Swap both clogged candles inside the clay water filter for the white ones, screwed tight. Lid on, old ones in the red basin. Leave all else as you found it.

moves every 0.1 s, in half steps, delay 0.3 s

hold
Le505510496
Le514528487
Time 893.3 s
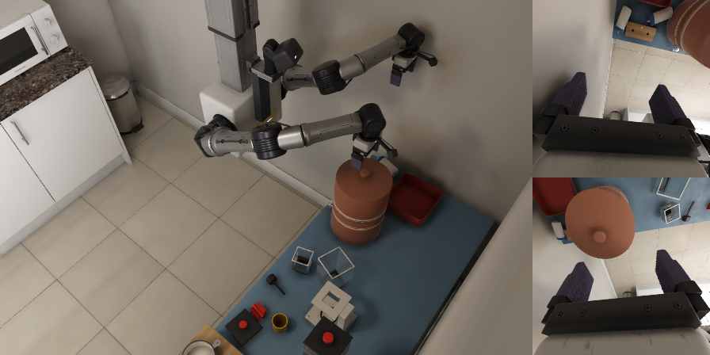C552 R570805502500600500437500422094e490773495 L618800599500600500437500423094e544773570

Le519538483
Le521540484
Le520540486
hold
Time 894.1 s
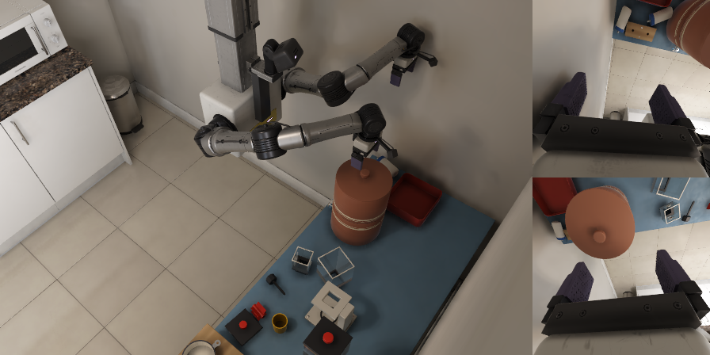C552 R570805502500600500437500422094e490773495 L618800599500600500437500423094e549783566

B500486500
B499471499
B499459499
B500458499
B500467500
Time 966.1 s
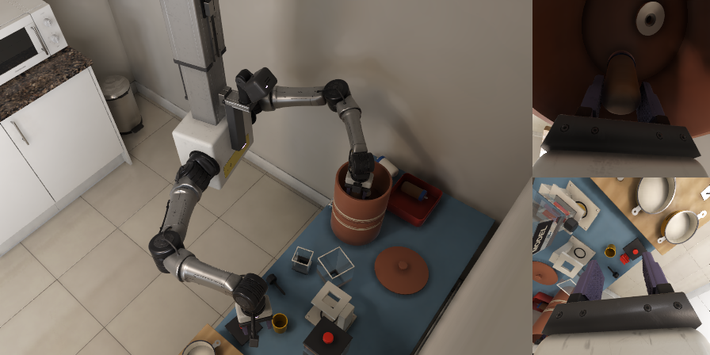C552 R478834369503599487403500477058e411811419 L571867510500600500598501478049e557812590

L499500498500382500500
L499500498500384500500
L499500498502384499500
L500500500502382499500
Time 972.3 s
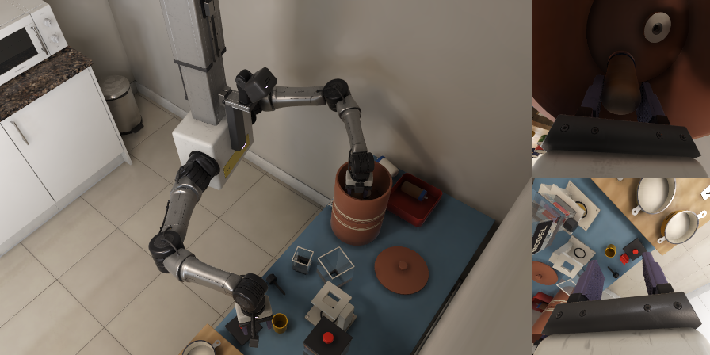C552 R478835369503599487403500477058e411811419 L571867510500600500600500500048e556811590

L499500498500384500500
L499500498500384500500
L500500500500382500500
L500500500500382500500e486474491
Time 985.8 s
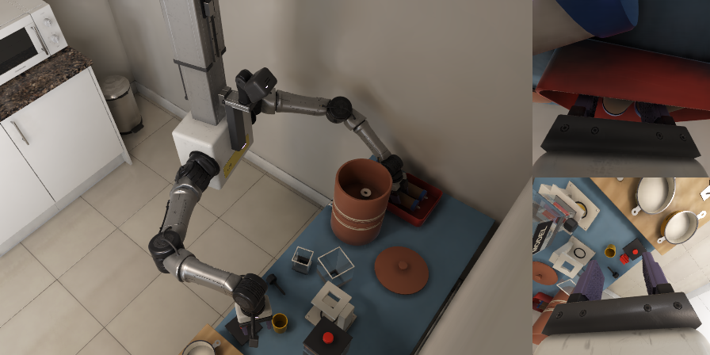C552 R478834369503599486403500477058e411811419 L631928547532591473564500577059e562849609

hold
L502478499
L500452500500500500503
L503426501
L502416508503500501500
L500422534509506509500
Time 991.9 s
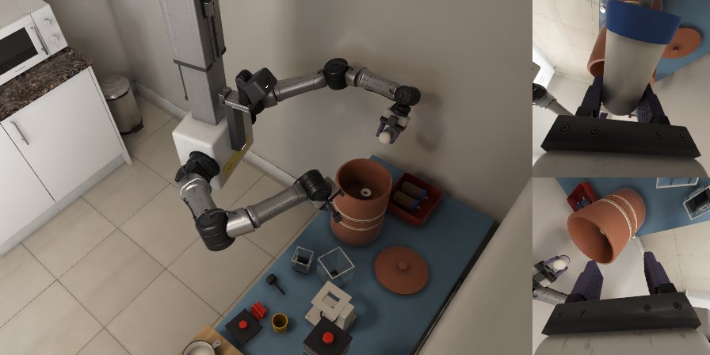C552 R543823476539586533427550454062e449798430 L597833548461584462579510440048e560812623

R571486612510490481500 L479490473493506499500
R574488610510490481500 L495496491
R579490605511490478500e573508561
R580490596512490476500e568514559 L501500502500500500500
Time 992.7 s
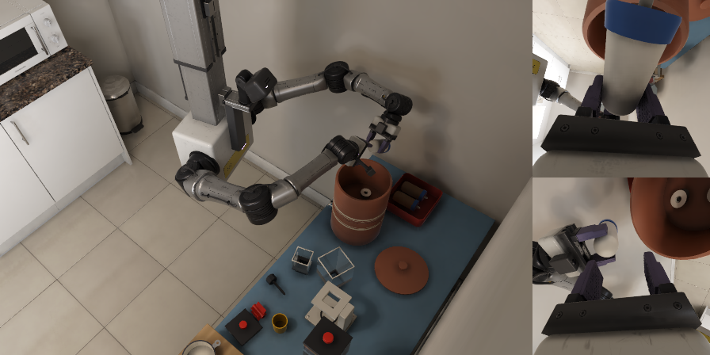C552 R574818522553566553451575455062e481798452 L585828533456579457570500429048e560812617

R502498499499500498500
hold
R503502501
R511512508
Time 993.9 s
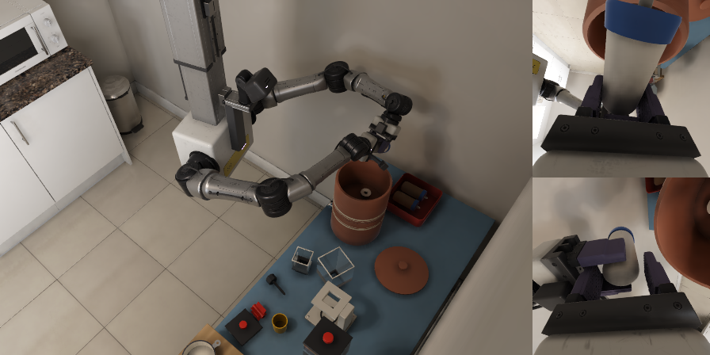C552 R587826534556562555456579456062e493806464 L585828533456579457570500429048e560812617

R500500500500500500460
R500500500501500502460
R500500500501500502460
R500500500500500500460
R500500500500500500460
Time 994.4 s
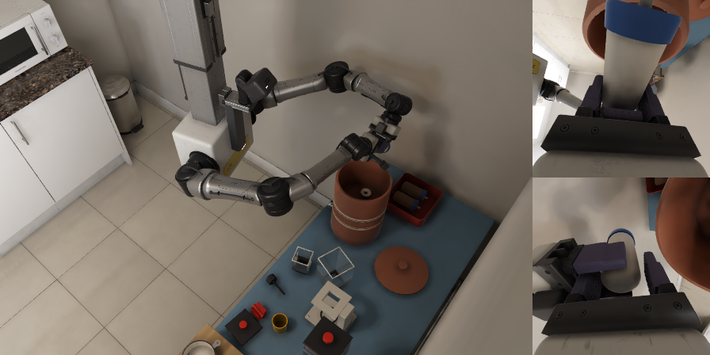C552 R588828535556562555456579457062e494806465 L585828533456579457570500429048e560812617

R500500500500500500490
R500500500500500500490
R500500500500500500490
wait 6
R499500498
hold
hold
L503500501500500500516
hold
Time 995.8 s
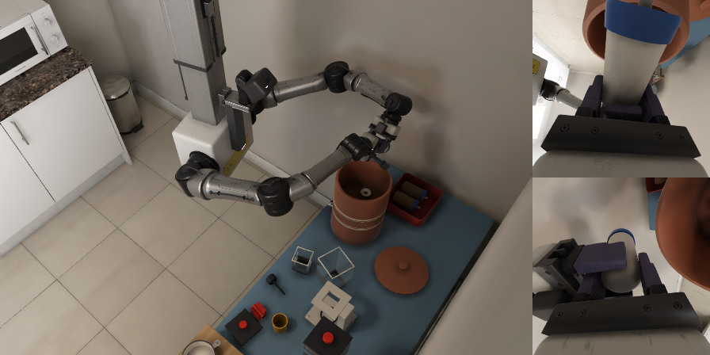C552 R588827535555562556456578457049e494807465 L585828533456579457570500429048e560812617

hold
hold
L500500500
hold
L501498502
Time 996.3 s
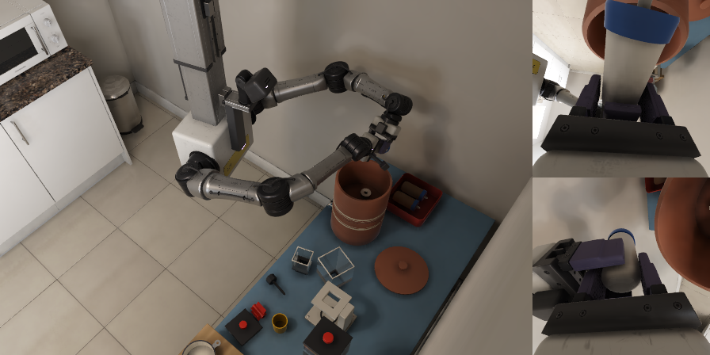C552 R588828535555562556455578457049e494807465 L585828533456579457570500429062e560812617

L509482509
L519464519e494478497
L532442531
R498500496498500501500 L538430541502500499500
R489500474488496504500 L520438546511494494500
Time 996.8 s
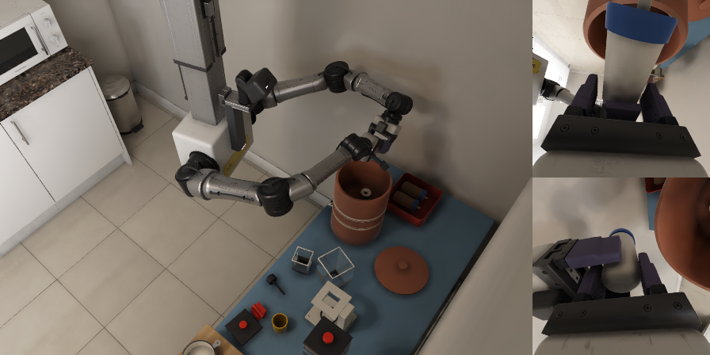C552 R588828535555562556455578457049e494807465 L586826534456579457570500429064e560811617

R475498448480494509500 L495460546522486491500
R465496430475492513500 L461500534532478488500
R461498421470488516500 L432536520536474483500
R459498413468486517500e474474480 L415554515537472480500e480474565
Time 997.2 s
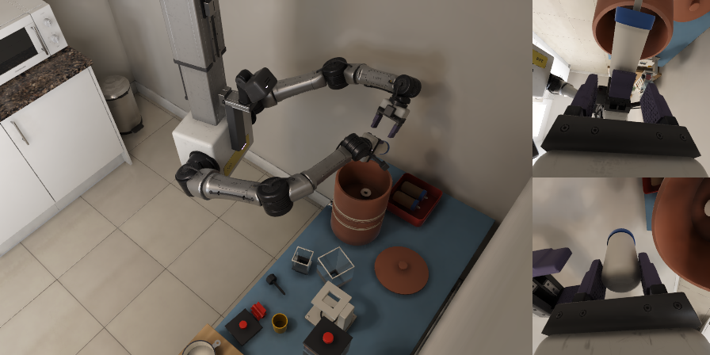C552 R587828533554565554455576453049e493806465 L592813542458581459572501430064e557804615

R457496410467486520500e473472483 L412556517538470478500
R456496408467486520500e475476482 L414556516535468477500
R457496407468486521500e478480484 L417554515533468476500
R457496407468484521500e480482488 L430544512525472480500
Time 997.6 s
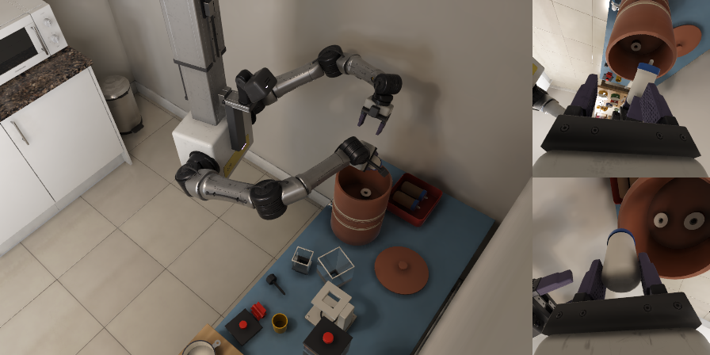C552 R579827516542581542452559435049e488801459 L579818548475594475584508446064e554798628

R456496408469484523500e482482491 L448532509519480485500
R456494408470484525500 L472518506511488492500
R456492408470482525500
R462494416474484523500
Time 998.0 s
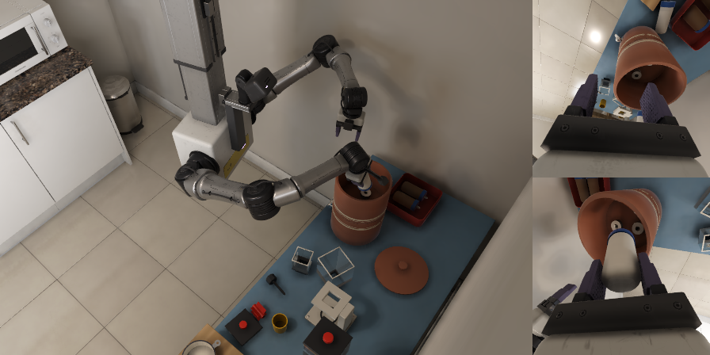C552 R569827496524594525453534418049e482797455 L562830551496600495595502469064e549791633

R468496431478488518500
R479498457486492512500
R492498484
hold
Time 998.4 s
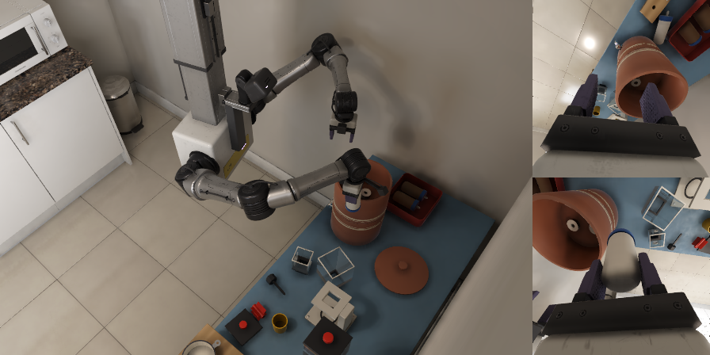C552 R560825477505600506461508408049e479794454 L558832552500600500597500474064e548789633

hold
hold
B500500507
B500500521
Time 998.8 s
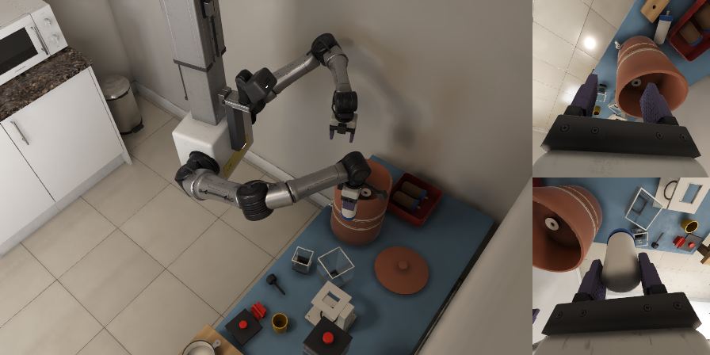C552 R557825471500600500464500407049e478794453 L558832552500600500597500474064e548789633

B500500537
B500501550
R501500502 B500501561
B500500566
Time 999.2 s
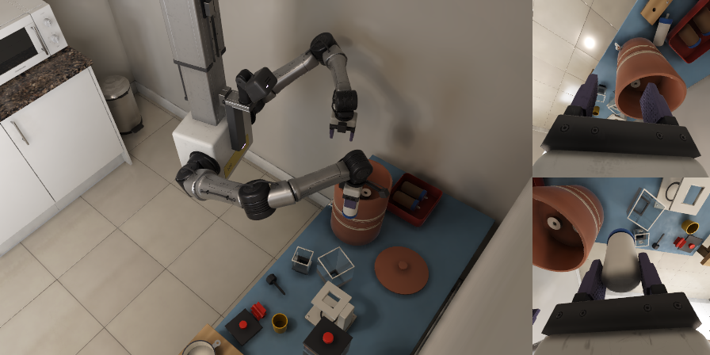C552 R559825474500600500466500406049e481794454 L558832555500600500597500476064e547789636

B500500567
B500501563
B501501555
B501500543
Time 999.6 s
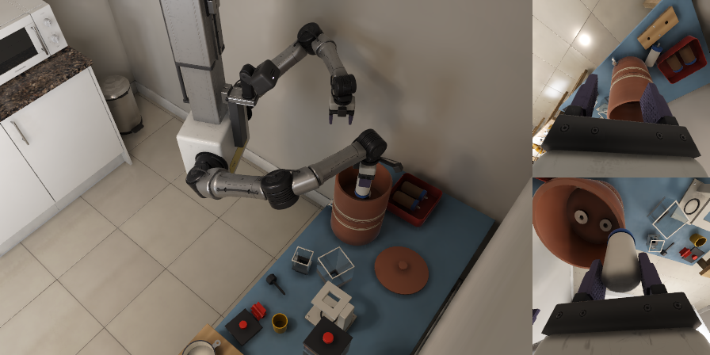C552 R574825498500600500483500401049e501794465 L559832577500600500600500494064e533789655

B500500528
hold
hold
hold
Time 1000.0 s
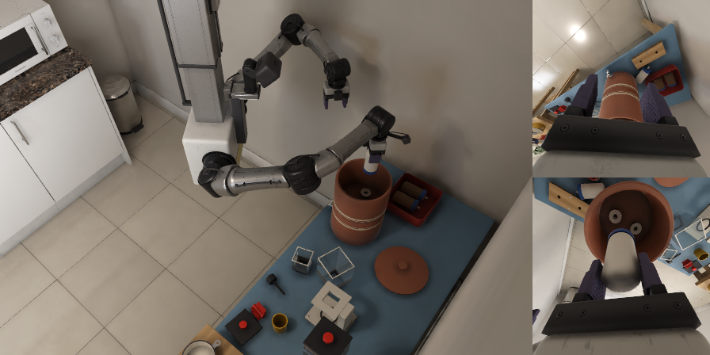C552 R584825523500600500500500400049e517794478 L555832599500600500599500511064e517789670

hold
hold
hold
hold
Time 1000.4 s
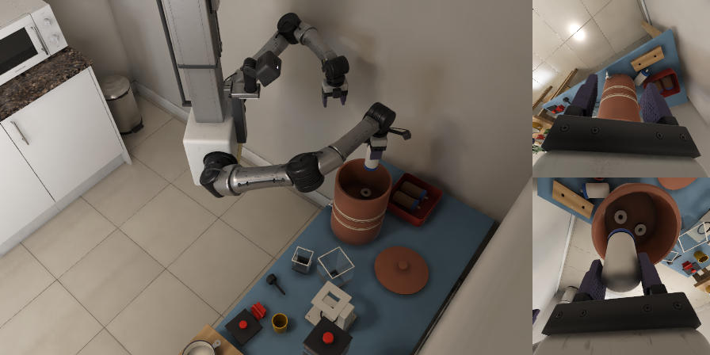C552 R584825525500600500502500400049e519794479 L555832600500600500599500513064e515789672

hold
R502520500
R502546502
R502576500
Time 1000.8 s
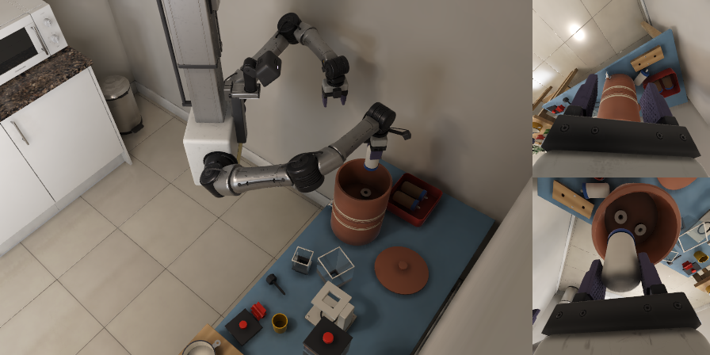C552 R584825526500600500502500400049e519794479 L555832601500600500599500513064e515789672

R502594500
R500606500
R500604500e511540485
R500586500
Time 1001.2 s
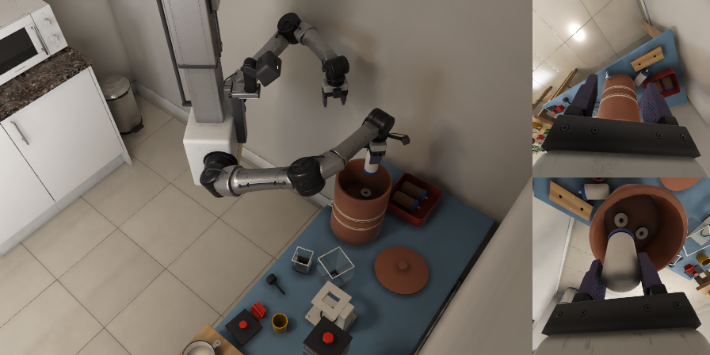C552 R585835526500600500502500400049e520798477 L555832601500600500599500513064e515789672

R500562500
R502542500
R500532500
R500526500
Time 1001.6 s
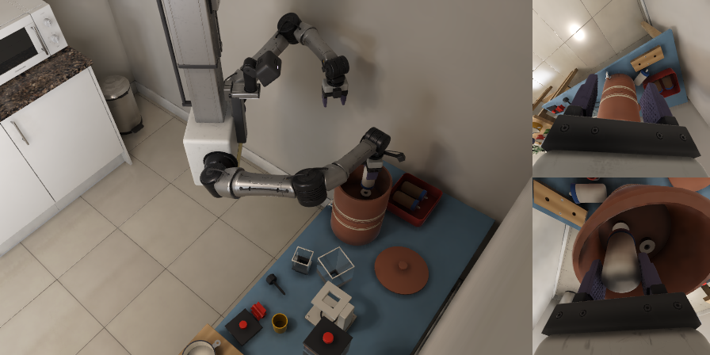C552 R585857526500600500502500400049e522807473 L555832601500600500599500513064e515789672

R500524500
R500514500
hold
hold
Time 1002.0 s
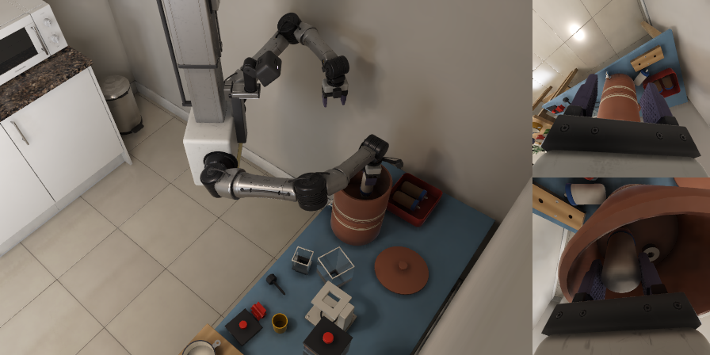C552 R585865526500600500502500400049e523811473 L555832601500600500599500513064e515789672

R500502498500550500500
R500502498500598500500e496484504
R500502498500616500500
R500502500500618500500
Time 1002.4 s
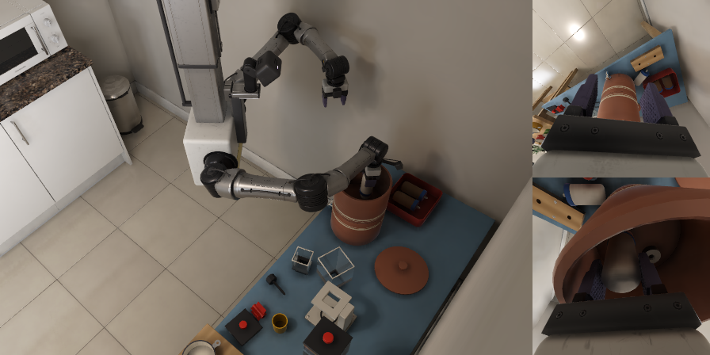C552 R585867526500600500497500400049e524812472 L555832601500600500599500513064e515789672

R500502500500616500500e497480508
R500502500500616500500
R500502500500616500500
R500502500500618500500
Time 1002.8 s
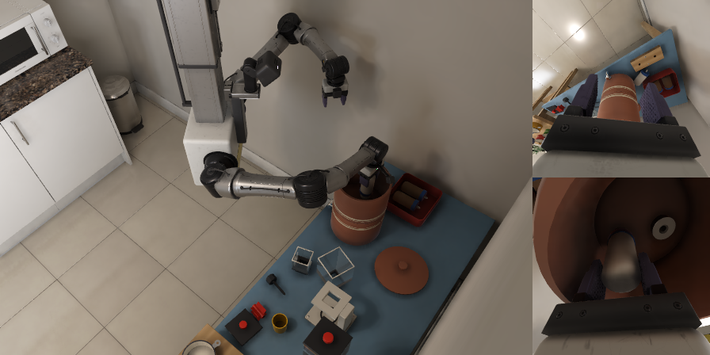C552 R585867526500600500422500438049e523809474 L555832601500600500599500513064e515789672

R500502500500618500500e495476513
R500502500500616500500
R500502500500616500500
R500502500500618500500
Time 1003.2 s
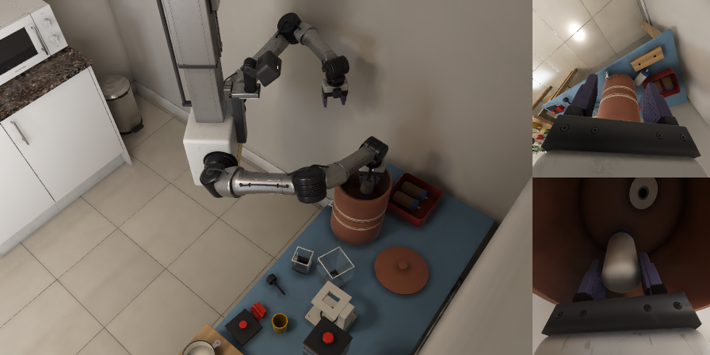C552 R584867526500600500402500522049e522805475 L555832601500600500599500513064e515789672

R500502500500618500500e496474520
R500502500500616500500
R500502500500616500500
R502502500500616500500
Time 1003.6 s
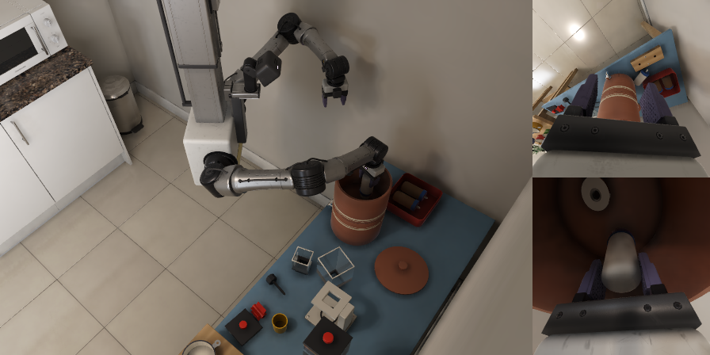C552 R584867526500600500455500589049e521800478 L555832601500600500599500513064e515789672

R502502500500614500500e500488516
R502502500500614500500
R502502500500612500500e500500504
R502502500500612500500e502506498
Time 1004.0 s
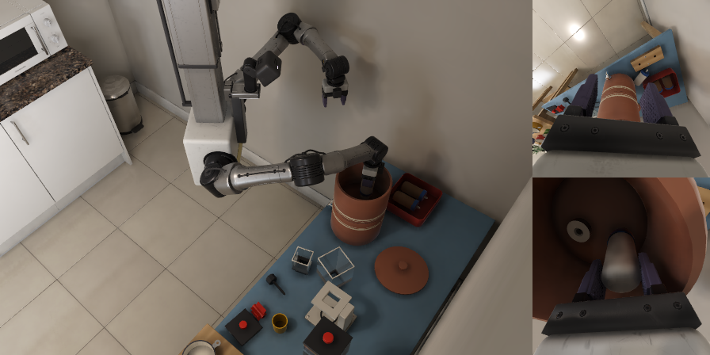C552 R584867526500600500540500592049e520794483 L555832601500600500599500513064e515789672

R502502500500612500500e502504498
R502502500500610500500e504506496
R502502500500578500500
R502502500500532500500
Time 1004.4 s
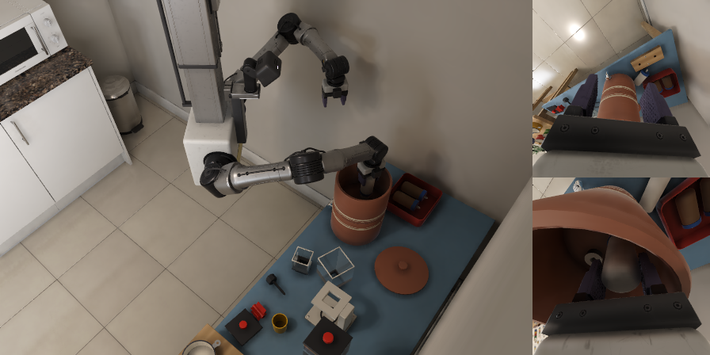C552 R584867526500600500595500530049e520793484 L555832601500600500599500513064e515789672

hold
R500502500500500500500
hold
R502502500500498500510
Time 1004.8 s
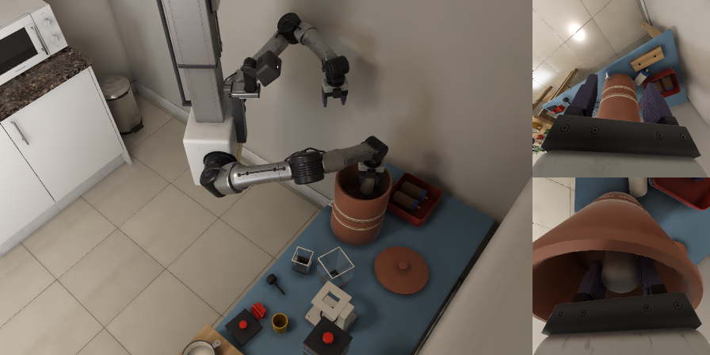C552 R585867526500600500599500484049e520793484 L555832601500600500599500513064e515789672

hold
hold
R500502500
hold
R498500500500464500500e507532471
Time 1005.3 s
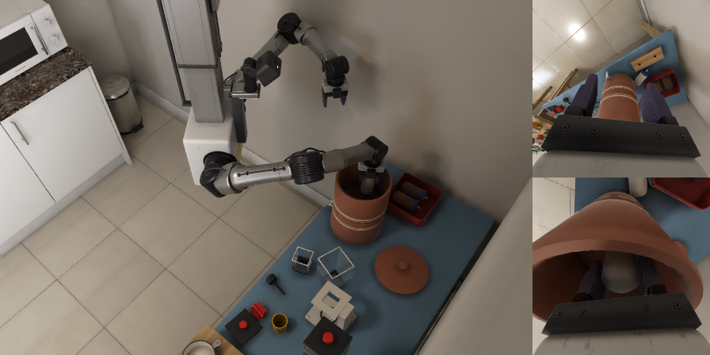C552 R585867526500600500599500484053e520793484 L555832601500600500599500513064e515789672

R500498500500416500500e512556455
R502498496500390500500
R500498498500384500500
R500500500500384500500
